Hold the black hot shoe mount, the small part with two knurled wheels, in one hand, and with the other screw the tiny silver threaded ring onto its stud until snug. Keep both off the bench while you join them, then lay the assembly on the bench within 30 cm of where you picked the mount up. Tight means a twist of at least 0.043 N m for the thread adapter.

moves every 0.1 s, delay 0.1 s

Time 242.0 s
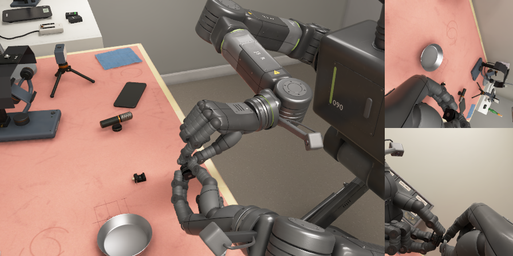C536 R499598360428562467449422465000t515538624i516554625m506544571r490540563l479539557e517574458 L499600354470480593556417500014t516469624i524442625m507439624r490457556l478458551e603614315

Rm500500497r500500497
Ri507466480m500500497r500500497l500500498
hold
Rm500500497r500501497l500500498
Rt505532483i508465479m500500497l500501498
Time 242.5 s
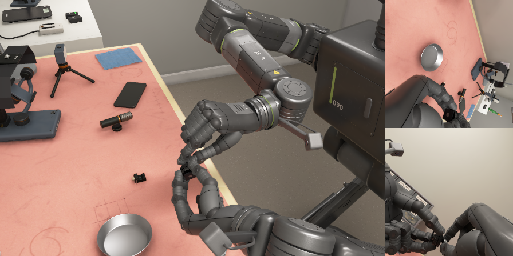C536 R499598360428562467449422465000t515539623i516555625m506544567r490540559l479540553e517574458 L499600354470480593556417500014t515469624i523442625m507438625r490457556l478458551e603614315

hold
Rm500501498r499501499
hold
hold
Rm500500499r500502499l500501499 L500498503495497515500
L500498503490494532500
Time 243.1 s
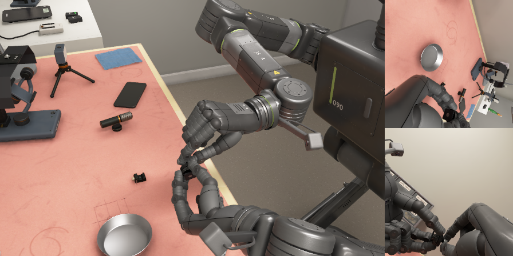C536 R499598360428562467449422465000t515539623i516555625m506545563r490542557l478541552e517574458 L499600354470480593557418500014t515469624i523442625m507438625r490457556l478458551e604615315

L501498503486491545500i499510497
L502498503484489551500
L502497504483488554500
L501498504483489554500e494562530
L501499503486490547500
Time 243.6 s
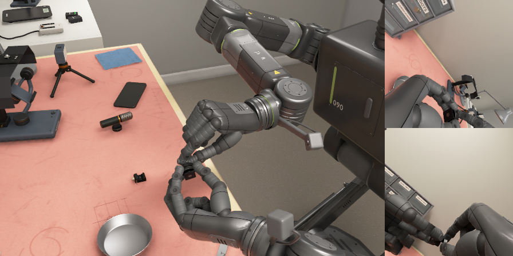C536 R499598360428562467449422465000t515539623i516555625m507545563r490543556l478542551e517574458 L500599354471481594595486527014t515469624i524442626m507438624r490457556l478458551e609638321

L500500502490491536500
L499502502494494521500
Rt509521489i506474483 Lm499511495
Rt506488506i498509503m500499512r500497510l501497509
Rt506491506
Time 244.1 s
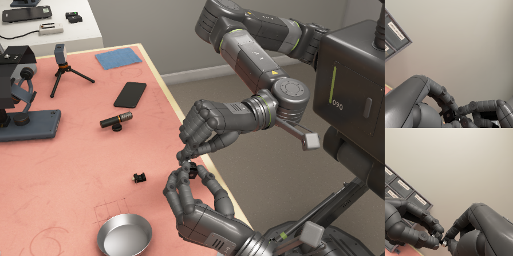C536 R498598360428562468448422465000t509552618i518546622m506545563r490543556l478542551e517574458 L501600354471480594589530534014t515471624i524444625m507440624r490457556l478458551e605651331

Rt507494504i499502501
Rt509510496i503484493m499500500r500500501l500500501 L499498502
Rt509526486i506470483m500500497r500500497l500500497
R501499501500500500500t509528484i507469480l501500497 L501499502
Rm500500497r500500497
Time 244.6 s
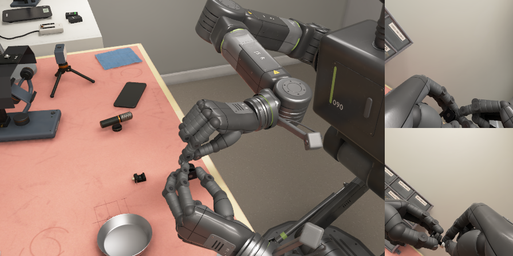C536 R499598360428562467449422465000t510551620i518547623m506544572r490540563l479539557e517574458 L500600354471480594589530534014t513471624i524444625m508439624r490457556l478458551e605651331

Rt510520488i505476484m500500497r500500497l501501498 L500497501t505474491m498512494
Rt510518490i504481488m500500497l500500498
Ri504481487m500500497r500500497l500500498
Rt510519489i505480486m500500497r500501497l500500498
R501499502500500500500m500500497l500501498
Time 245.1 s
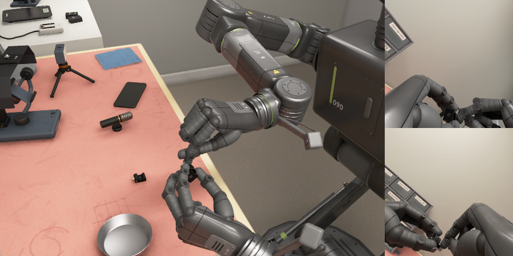C536 R499598360428561467449422465000t509554618i519542620m506545569r490540560l479539554e517574458 L500600354470481594589530534014t514470624i524444625m506440624r490457556l478458551e605651331

Rt509519488i506479487m500500497r500501498l500501498
Rt508519488i506480487m500500497r500501498
Ri506480488m500500497l500501499
R500500501i507480487
Rt507512493i506486491m500499499r499500501
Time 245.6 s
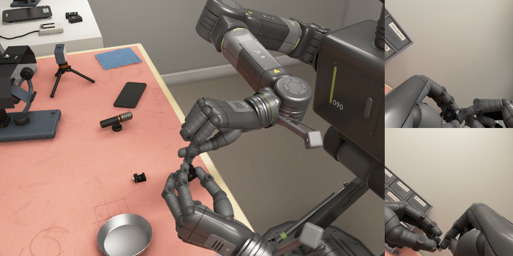C536 R499597360428561467449421465000t509554617i519541621m506546566r490542557l478541552e517574458 L500600354470480593589530534014t515470624i524443625m506440624r490457556l478458551e605651331

Rt505494502i503505500m500498504r500499502l501499504
Rt502477507i500523504m500496506r500499505l501497505
Rt501474507i500527505m500499505r500498505l500498506
Rt501476506m500500506r500500503
Rt503487502r500500502l500501503 Li497510496m500513494
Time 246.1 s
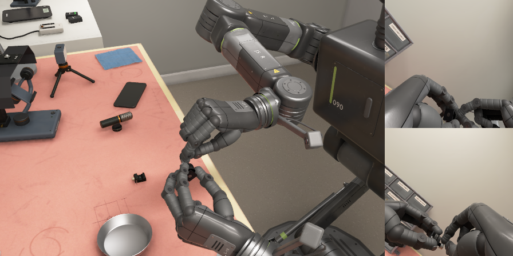C536 R499597360428561467449422465000t509539622i520556623m506543570r490540561l479539556e517574458 L500600354470480593589530535014t515469624i524443626m506439624r490457556l478458551e605651331

Ri498502501m500500503r500500502l501500502
Rt503499500r500500502
Rr500500502
Ri499499500r500500502
Rt501501500i499500500
R501499502
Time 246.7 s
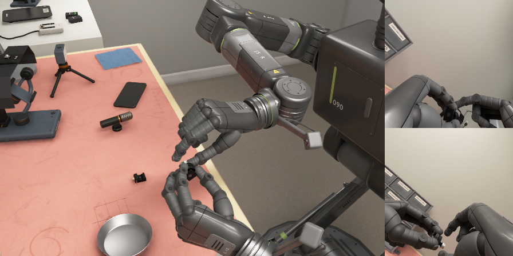C536 R498598360428562468449422465014t513527624i517567626m506544574r490540565l479539560e517574458 L500600354470480593589530535014t516470624i523442626m507439624r490457556l478458551e605651331

hold
Rt501500500i499500500 Lt502475491m499512495
hold
Rt501500500
hold
R500499502499499500500
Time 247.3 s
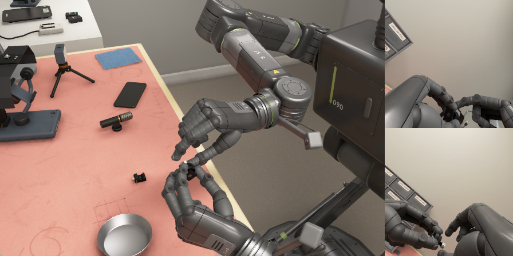C536 R499598360428561468449422465013t514527624i516567626m506544574r490540566l479539560e517574458 L500600354470480593589530535014t515470624i523442626m507439625r490457556l478458551e605651331

R501500502498497499500
R501501503496494498500 L501498501500500499500
R500500504493489496500 L501498501500500498500
R499499505491486495500 L501498502500501498500
R498499506489484495500e485513531 L500499502501501497500
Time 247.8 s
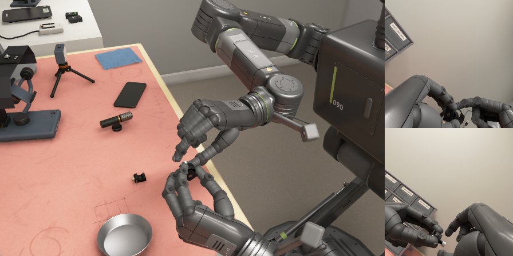C536 R499598360435561456449421465013t515527624i516567626m506544574r490540566l479539560e515576462 L500600353470480593589528535014t515470624i523442626m507439625r490457556l478458551e605650330

R498500505489484495500e486514532 L500499502501501496500
R498500505489484494500e487518531 L501499501501500496500
R499500505489483494500e488521531 L501499501501501495500
R498500505488483495500e490522529 L501499501502501495500
R498500505488484495500e492524525 L500498501502501495500
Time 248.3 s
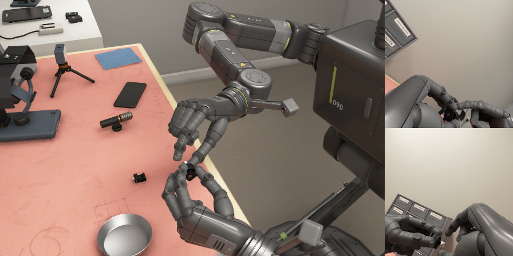C536 R498598361456556430452419466013t515527624i516567626m506544574r490540566l479539560e508584478 L500600354470481593592521534014t515470624i523442626m507439625r490457556l478458551e607648328

R498500504488484495500e493529523 L501498501501501495500
R498501504489483494500 L501499502501501494500
R497501504489483494500 L501499502501501494500
R497500503488484495500 L500499501502501494500t501475491i499510496
R497501503488484495500 L500498501501501495500
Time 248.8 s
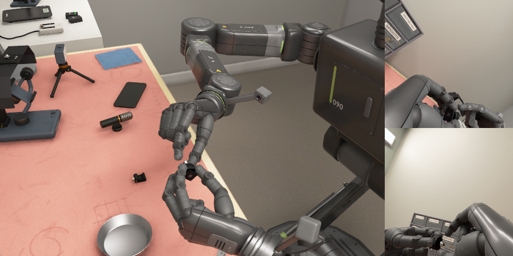C536 R498598362484544411453418468013t515527624i516567626m506544574r490540566l479539560e505597489 L500600354470481593594511533014t515470624i523442626m507439625r490457556l478458551e609645325

R498502503488483495500 L501498501501500495500
R498501503488483495500 L501498501501500495500
R499501502489483495500 L501499502501501496500
R498501501489484495500 L501499501501501497500
R498502501490486495500 L501499501
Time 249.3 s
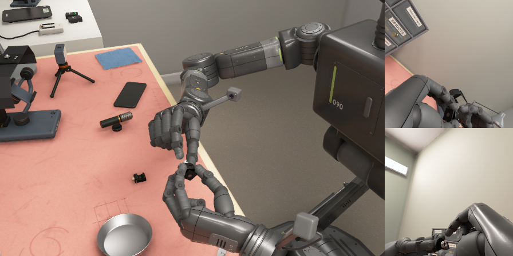C536 R498599362516524404454416471013t515527624i516567626m506544574r490540566l479539560e510631488 L500600354469481593595502532014t514469624i524443625m507438625r490457556l478458551e610641322

R498503502492489496500 L501498501500500499500
R499500502494492497500 L501498502500500499500
R500499502
hold
Lt504476491m499514494
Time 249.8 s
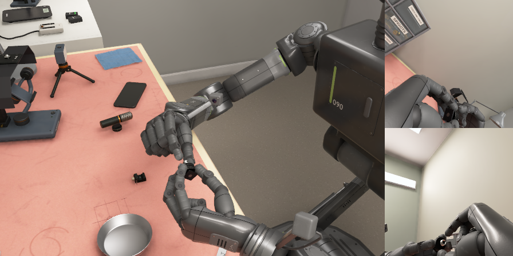C536 R497600362528515405454416473013t515527624i516567626m506544574r490540566l479539560e516644482 L500600354469481593595501532014t514469624i524443625m507438625r490457556l478458551e610640322

L500499501
hold
hold
R501498500t500504500i499496500
R501498499t501503499i500496499
R501498498t501509498i501490497m500500498r500501498l500501498
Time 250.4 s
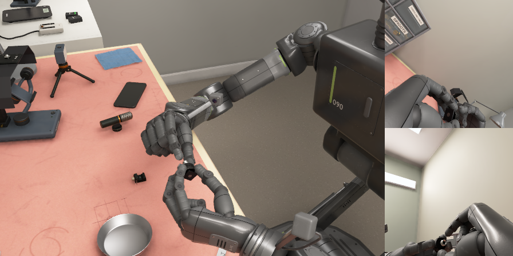C536 R498600362528515405454416473012t515528624i515566626m506544574r490540566l479539560e516644481 L500600354469481593595501532014t515469624i524442625m508438625r490457556l478458551e610640322

R502498498t500502500i500497500m500499500r500500501l500501500
R502498499t500504499i500495499m500500499r499500500l500500499
Rt501509497i502490497m500500497r500500498l500500498
Rt500498500i500501500m500500501r500500501l500500501
Rt500501500i500499500m500500501r500501500l500500501
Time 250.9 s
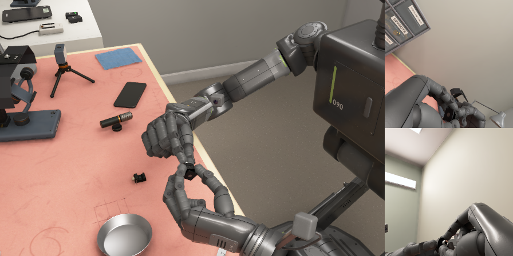C536 R498599361528515405454416473000t516536622i517556623m506544572r490540564l479539558e516644480 L500600354469481593595501532014t515469624i524442625m508438625r490457556l478458551e610640322

Rt501507498i501493498m500500499r500501498l500500499
R500499501t501515495i502485494m500500497r500500497l501500497
Rt501514495m500500497r500500497
Rt501514496i502487495m500500497r500500497l501501498
Rm500500497l501501498
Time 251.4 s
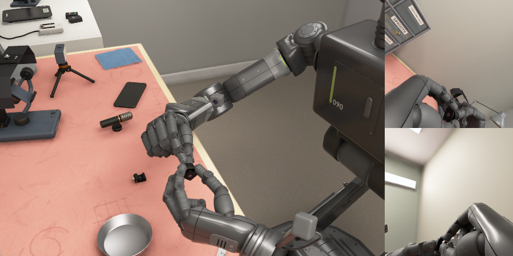C536 R498599361528515405454416473000t516537622i516555623m506543571r490540563l479539556e517644480 L500600354469481593595501532014t515469624i524442625m508438625r490457556l478458551e610640322

Rm500500497r500500497l500500498
Rt502515495i503486495m500500497l500500498
Rt502515494i503485494m500500497r500501497l500500498
Lt504475491m498514494
R501498501501501494500t502515494m500500497r500501498l500501498
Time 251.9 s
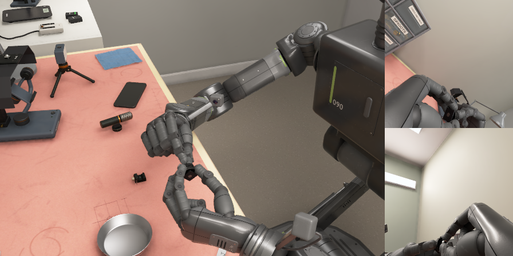C536 R498599361528515405454416473000t515538623i518555624m506544566r490541558l479540553e517644480 L500600353469481593595501532014t515469624i524442625m508438625r490457556l478458551e610640322

R502498501505503483500
R503497501508504472500m500501498r499501498
R501498502510505464500
R500499501512507459500
R498501501514508456500
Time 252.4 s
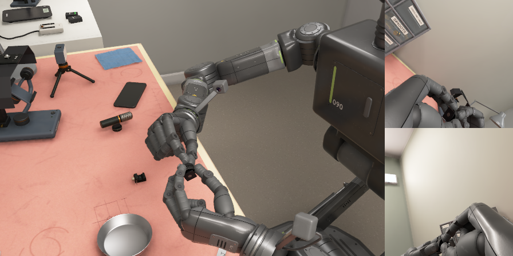C536 R499599361529514405428439469000t514540622i519550622m506544563r490542556l478541551e508626489 L500600353469481593595501532014t516469624i524442625m507438625r490457556l478458551e610640322

R498502502515508454500r500501500l500501499
R498502502515508454500t501493503i497510504m500499508r500498507l501499506
R498501502514508456500i497507505m500499511r500498510l501498508e504439496
R500500501513507458500
R502499500512506460500i499501502l500499504e507462491
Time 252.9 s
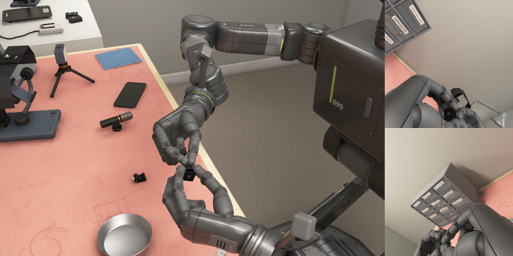C536 R498599361527514405404514475000t514537624i517551624m506543570r490540562l479540556e505593491 L500601354469481593595501532014t516469624i524442626m507438625r490457556l478458551e610641322

R503499499512506460500t501506499i501496498l500500501e503488488
R502499500513506456500t501513496i502489495m500500497r500500498l500500498
R503500501514506452500t501519494i503485493r500500497l501500497 Lt501476491i498511496m499514493
R504498501513506456500t501521492i503483492m500500497
R505499501510505464500i503483492m500500497r500500497l501501497
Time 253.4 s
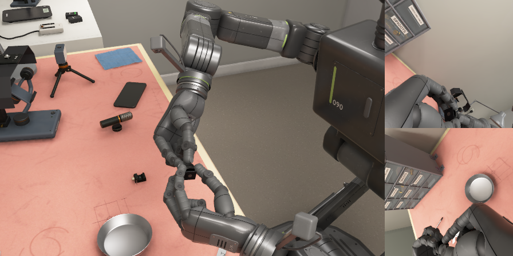C536 R497599361527515405445583498000t516541623i518549624m506544571r490540563l479539557e507584483 L500600354469481593595501531014t517469624i524442625m506439624r490457556l478458551e610641322

R505499501506503478500m500500497r500500497
Rm500500497l500500498
Rt502495502i499505502m500500505r500500505l500499504 Lt500475491i498509497m499512495
R504500501500499500500t503499501i499503501r500500505
Rt504507498i501495498m500500503r500500502l500500502
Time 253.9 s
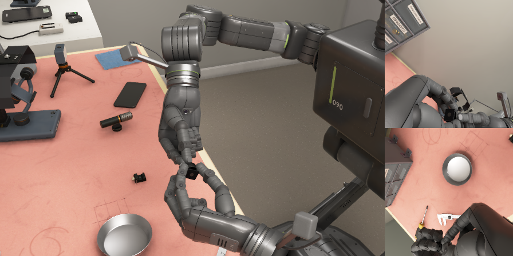C536 R498599361527516405468595507000t512540623i517549624m506543571r490540563l479539557e507585480 L500600354470481593595501531014t516470624i524443625m506440624r490457556l478458551e610641322

R503501500t504517494i502486494m500500497r500500497l500501498
Rt504519493i502485493m500500497r500500497l501500497
Ri501486493m500500497r500500497l501501497
Rm500500497r500500497
R501499502m500500497l500500498 L501499502
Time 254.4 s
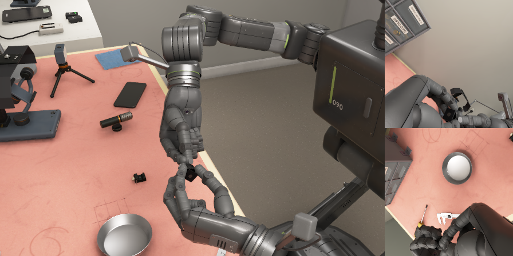C536 R498599361528516405468595506000t511546622i520544622m506544569r490540561l479540555e507585480 L500600353469481593595501532014t514470624i524443625m505439624r490457556l478458551e610641322

Rm500500497r500501497l500500498 L501499502
Rm500500497l500500498
Rm500500497r500501498l500501498
Rr500501498
Rt508510496i501493497m500501498l500501498
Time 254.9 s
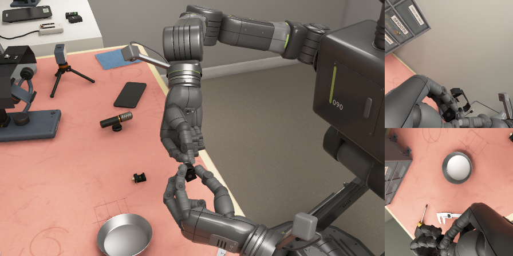C536 R499599361528516405468595506000t509547621i519542621m506544565r490541558l479540552e507585480 L500600354469481593595501532013t514469624i524443625m505439625r490457556l478458551e610641322

R500499501t506504499i500499500m500500497r500500498
Rt506500500i500503502m500500499r499500500l501500500
Rt506490502i499514504m500499506r500499504l500500503
Rt505482503i498522504m500500508r500499509l501498507
Rt503481502i499524504m500500507
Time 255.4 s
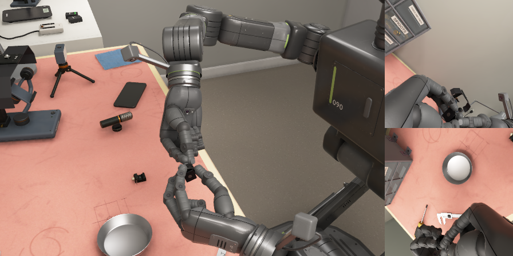C536 R498599361528516405468595506000t510543622i519545622m507543566r490541559l478541553e507585480 L500600354469481593595501532013t514469624i524443625m505439625r490457556l478458551e610641322

Rm500500506l500500503
Ri499517503m500500505r500500502l500500502
Rt501498500i498516502l500500502
Ri497516502r500500501
Rt501500501i497516502
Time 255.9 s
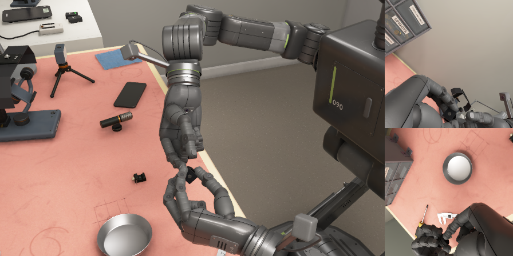C536 R498598361528516405468594506011t513526624i518561624m507543574r490540566l479539559e507585480 L500601353469482593595501532013t513469624i524444625m505438625r490457556l478458551e611641322

Ri496513501
Ri499499500 Lt503476491i498507497m500515493
Rt501501500i500492499
hold
Rt501501500
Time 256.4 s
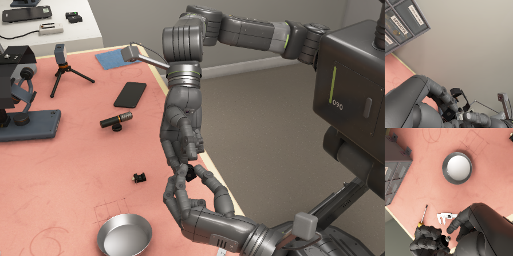C536 R498599361528516405468595506015t514526624i515570626m507543574r490540566l479539559e507585480 L500600354469481593595501532013t514469624i524445625m505438625r490457556l478458551e610641322

Ri500498500
Ri500498500 Lt503478492i498506497
Lt502483494i499504498m501512495r500499499
hold
Li499504499
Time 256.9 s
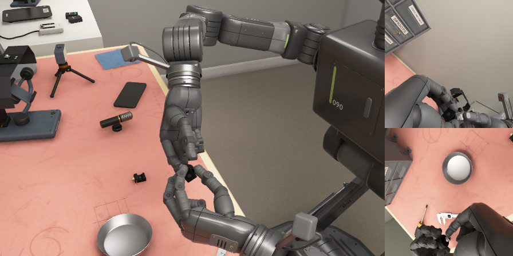C536 R498599361528516405468595506013t515527624i515567626m507543574r490540566l479539559e507585480 L500600354469481593595501532013t514469624i523444625m506438625r490457556l478458551e610641322

Ri500498500 Lm499511495
hold
R501499502500500499500t500497500i500502500
R501500502498500497500t500496500i500504500
R500501502497501495500i500504499
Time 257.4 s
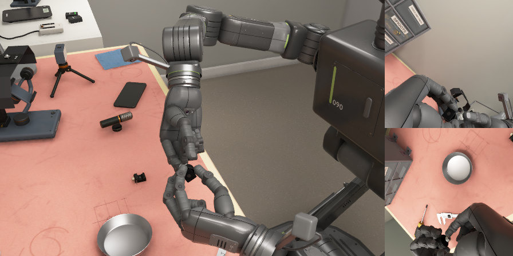C536 R499599361528516405469595506015t515526624i515568626m507543574r490540566l479539559e507585480 L500600354469481593595501532013t514469624i524443625m506437625r490457556l478458551e610641322

R500503502494502491500
R501503502492503488500i500501500 Lm500513494
R501505503491504486500
R501505503491504486500
R502505502490504485500
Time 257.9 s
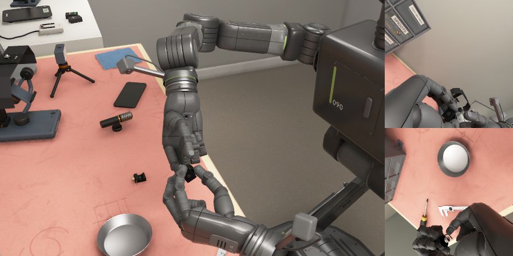C536 R498601361525500403486599497019t515523624i515571625m507544574r490540566l479539559e505594484 L500600354469481593595501532013t514469624i523443625m506437625r490457556l478458551e610641322

R502504502491503486500
R501503502493502490500
R501501502495501493500
hold
R501499501
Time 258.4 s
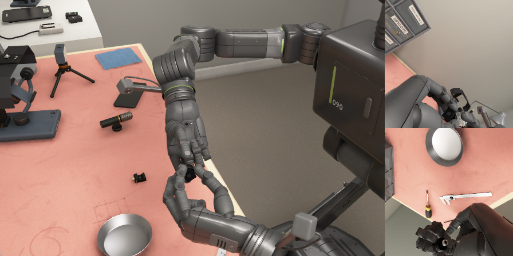C536 R498602361519484403505599485019t515523624i515571625m507544574r490540566l479539559e505601486 L500600354469481593595501532013t514469624i523443625m506437625r490457556l478458551e610641322

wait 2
Ri500499500
R501499500499501500500
R501499498498502499500
R502499497498502499500
R502499496498502499500t500503500i500497500
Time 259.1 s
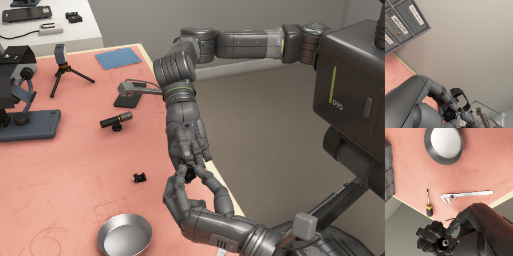C536 R499602360517482403505598483019t515523624i515571626m507544574r490540566l479539559e505601486 L500600354469481593595501532013t514469624i523443625m506437625r490457556l478458551e610641322

R502499496498502499500t500505500i500495500
R502499497498501499500t500505500i500495500
Rt500505500i500494500
R501499500499500500500t500504500i500494500 Lt503484495
Rt500499500i500494500
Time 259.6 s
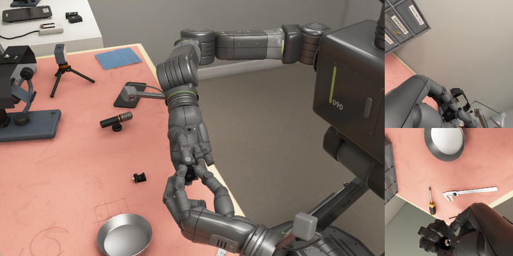C536 R499602358515480403506598481011t515528625i515564626m507544574r490540566l479539559e505602485 L500600354469481593595501532013t514469624i523444625m506437625r490457556l478458551e610641322

R501499501t500502499i500497499
Rt501509498i501493498m500500498r500500499l500500499
Rt502515496i502489496m500500497r500500497l500500497
Rt501516496i502487496l501500497
Rt501516495i502486495m500500497r500500497
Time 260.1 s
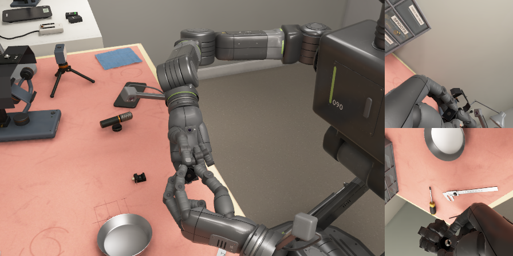C536 R499602358515479403506598480009t515529624i515562625m507544572r490540564l479539558e505602485 L500600354469481593595501532014t515469624i524443625m506438625r490457556l478458551e610641322

Rm500500497r500500497l501501498
Rm500500497l500500498
Rt501515496m500500497r500500497l500500498
Rm500500497r500500497l500500498 Lt501483495
hold
